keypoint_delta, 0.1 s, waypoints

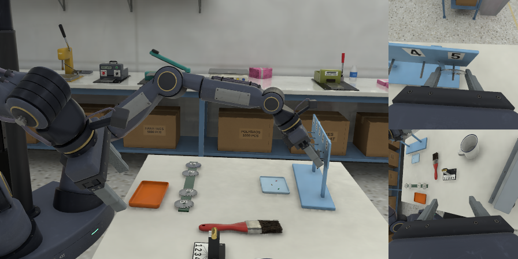R -129 299 670, 41 80 45, 9 45 -89, 78. L 374 416 1142, 63 77 -10, -15 0 -99, 59. Base. Camera 566, 0 28 96, 100 -2 0

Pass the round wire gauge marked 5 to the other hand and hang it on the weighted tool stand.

R501500500 L503501498504498512500498488 B500500500
